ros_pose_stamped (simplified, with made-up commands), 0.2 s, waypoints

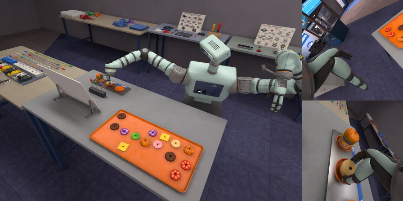R 156 -785 43, -1 0 -100, -79 -61 1, 52, tips 13 7 104, 18 71 105, 4 71 105. L 483 241 331, 0 0 -100, -100 0 0, 81, tips 13 10 103, 18 -89 104, 3 -90 105. Base. Camera 1221 -133 782, -77 -20 -61, -28 96 4
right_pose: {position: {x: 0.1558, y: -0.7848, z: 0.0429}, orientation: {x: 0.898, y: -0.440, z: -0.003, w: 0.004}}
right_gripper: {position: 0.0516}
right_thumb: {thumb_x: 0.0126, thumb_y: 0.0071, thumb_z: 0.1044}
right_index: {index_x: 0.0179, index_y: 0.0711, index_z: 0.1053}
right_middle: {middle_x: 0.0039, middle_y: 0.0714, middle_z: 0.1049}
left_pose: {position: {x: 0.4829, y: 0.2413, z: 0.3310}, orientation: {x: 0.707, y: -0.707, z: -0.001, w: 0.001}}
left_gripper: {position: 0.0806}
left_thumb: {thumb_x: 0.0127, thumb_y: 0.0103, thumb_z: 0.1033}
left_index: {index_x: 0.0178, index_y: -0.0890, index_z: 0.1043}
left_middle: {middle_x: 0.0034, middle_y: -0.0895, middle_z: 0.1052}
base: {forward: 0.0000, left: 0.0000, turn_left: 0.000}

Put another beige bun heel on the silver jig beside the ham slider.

right_pose: {position: {x: 0.1556, y: -0.7842, z: 0.0349}, orientation: {x: 0.898, y: -0.440, z: -0.003, w: 0.004}}
right_gripper: {position: 0.0485}
right_thumb: {thumb_x: 0.0126, thumb_y: 0.0081, thumb_z: 0.1044}
right_index: {index_x: 0.0179, index_y: 0.0701, index_z: 0.1054}
right_middle: {middle_x: 0.0039, middle_y: 0.0701, middle_z: 0.1047}
left_pose: {position: {x: 0.4828, y: 0.2415, z: 0.3312}, orientation: {x: 0.708, y: -0.707, z: 0.000, w: 0.001}}
base: {forward: 0.0000, left: 0.0000, turn_left: -0.001}
